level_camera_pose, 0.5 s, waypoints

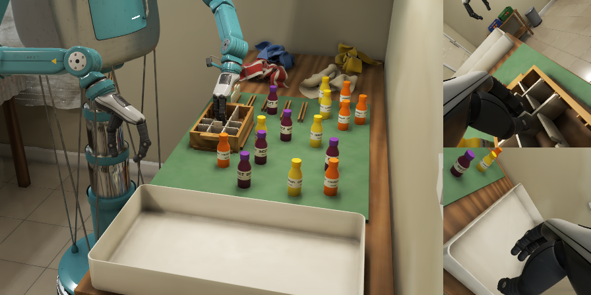R -212 559 1060, -7 97 -25, 96 0 -29, 42, tips 15 18 124, 21 75 126, 4 75 126. L 1 678 1530, 1 100 -5, 25 5 97, 0, tips 15 -38 124, 22 -53 125, 4 -53 126. Base. Camera 1560, 0 46 89, 100 0 0
R447640515493597475596500471042t500500500i500500500m500500500 L500670633501600495525505597000t500500500i500500500m500500500 B500500500

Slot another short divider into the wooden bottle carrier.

R447640515492597475596500471042 L501666633500600495526505596009t500506500i500494500m500494500
